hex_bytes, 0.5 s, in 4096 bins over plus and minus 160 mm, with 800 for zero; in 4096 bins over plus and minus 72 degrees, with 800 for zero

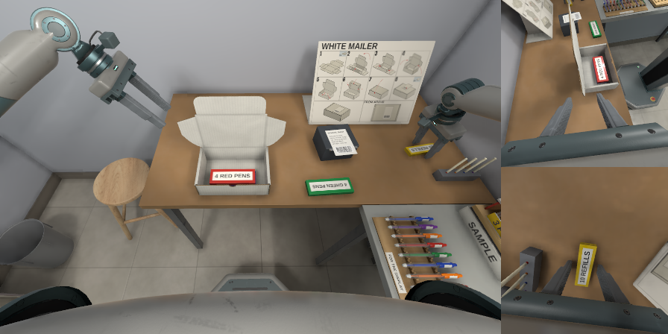R 652 623 505, 25 97 5, -19 0 98, 62. L -253 418 463, 53 85 0, 0 0 -100, 61. Base. Head -1 56. Camera 1420, 0 83 56, 100 0 0

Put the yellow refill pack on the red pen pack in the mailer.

807802804800800800DE780080080080080080086F800800800800800
